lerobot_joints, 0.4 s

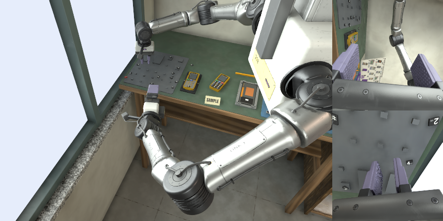R joints 33 58 -43 81 65 -81 104, 491 -494 916, -1 1 -100, 100 -1 -1, 23. L joints 67 25 -105 92 20 31 132, 445 -81 1045, -12 -99 0, 0 0 100, 94. Torso joints 469. Base. Camera 433 661 1787, -3 -67 -74, -100 4 1
{"right_j1.pos": 32.5, "right_j2.pos": 58.1, "right_j3.pos": -43.3, "right_j4.pos": 81.1, "right_j5.pos": 64.9, "right_j6.pos": -80.7, "right_j7.pos": 103.6, "right_grip.pos": 25, "left_j1.pos": 67.1, "left_j2.pos": 25.4, "left_j3.pos": -105.2, "left_j4.pos": 92.4, "left_j5.pos": 19.5, "left_j6.pos": 31.4, "left_j7.pos": 132.2, "left_grip.pos": 100, "t1.pos": 468.7, "forward.pos": 0.0, "left.pos": 0.0, "turn_left.pos": 0.0}

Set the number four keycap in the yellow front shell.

{"right_j1.pos": 39.1, "right_j2.pos": 51.5, "right_j3.pos": -44.5, "right_j4.pos": 65.5, "right_j5.pos": 62.7, "right_j6.pos": -79.8, "right_j7.pos": 90.9, "right_grip.pos": 25, "left_j1.pos": 67.1, "left_j2.pos": 25.4, "left_j3.pos": -105.2, "left_j4.pos": 92.5, "left_j5.pos": 19.5, "left_j6.pos": 31.4, "left_j7.pos": 132.2, "left_grip.pos": 100, "t1.pos": 468.8, "forward.pos": -0.1, "left.pos": -0.2, "turn_left.pos": 0.0}
